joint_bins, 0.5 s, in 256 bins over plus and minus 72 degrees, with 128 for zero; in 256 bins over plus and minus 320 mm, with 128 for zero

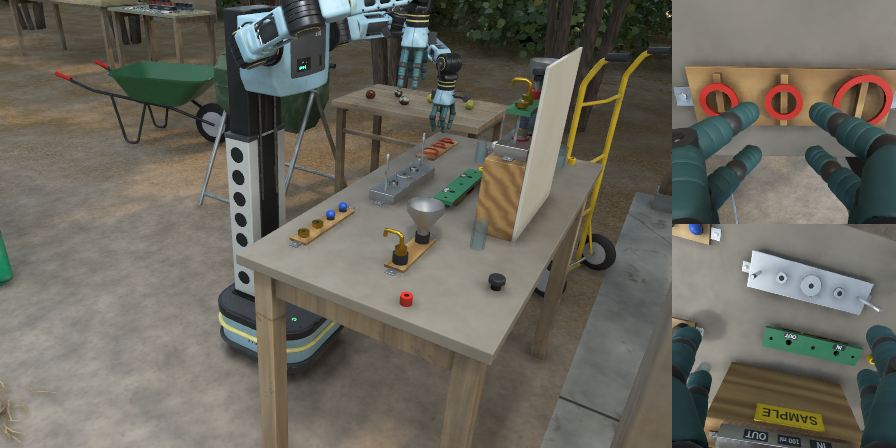R joints 117 23 -98 76 113 -98 -50, 511 -92 1179, 0 0 -100, -22 97 0, 112, tips 19 -66 131, 19 66 131, -19 66 131, -19 -66 131. L joints 106 70 -123 103 -88 71 -60, 451 359 928, 0 0 -100, -3 -100 0, 34, tips 19 25 131, 19 -25 131, -19 -25 131, -19 25 131. Torso joints 741. Base. Camera 1077 -1448 1481, -45 77 -46, 86 51 3

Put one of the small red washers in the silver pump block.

128 128 128 128 128 128 128 255 128 128 128 128 128 128 128 128 128 128 128 128 117 123 126 122 125 116 129 49 128 125 128 128 131 128 128 131 128 128 125 128 128 128 128 128
